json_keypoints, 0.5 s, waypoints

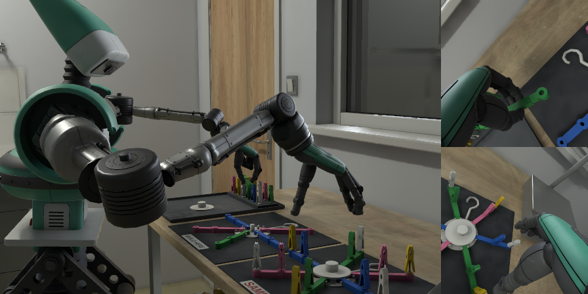R 524 -285 188, 0 0 -100, 100 0 0, 96, tips 15 -12 123, 21 106 124, 4 106 125, -13 107 122, -28 104 102. L 494 359 125, 1 1 -100, -100 -4 -1, 10, tips 15 -34 124, 24 -58 126, 7 -59 125, -10 -42 56, -22 -42 51. Base. Camera 187 -1243 441, 14 98 -13, 99 -14 -2
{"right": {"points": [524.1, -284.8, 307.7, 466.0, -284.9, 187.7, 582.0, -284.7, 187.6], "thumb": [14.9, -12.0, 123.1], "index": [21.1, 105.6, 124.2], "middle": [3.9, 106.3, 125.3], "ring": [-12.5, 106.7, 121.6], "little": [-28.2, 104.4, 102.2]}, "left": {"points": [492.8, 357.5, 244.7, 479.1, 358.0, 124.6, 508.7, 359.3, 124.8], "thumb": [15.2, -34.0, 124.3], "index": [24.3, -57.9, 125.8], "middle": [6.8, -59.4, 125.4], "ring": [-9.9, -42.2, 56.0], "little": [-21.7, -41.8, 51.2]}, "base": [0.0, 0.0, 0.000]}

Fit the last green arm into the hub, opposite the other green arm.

{"right": {"points": [523.9, -285.0, 306.7, 466.0, -285.0, 186.7, 582.0, -284.9, 186.8]}, "left": {"points": [522.4, 252.9, 231.2, 516.9, 259.2, 111.1, 533.0, 247.2, 111.4], "thumb": [15.7, -45.2, 120.2], "index": [23.3, -52.3, 123.5], "middle": [5.5, -55.0, 123.3], "ring": [-10.0, -42.4, 55.8], "little": [-21.0, -40.9, 51.8]}}
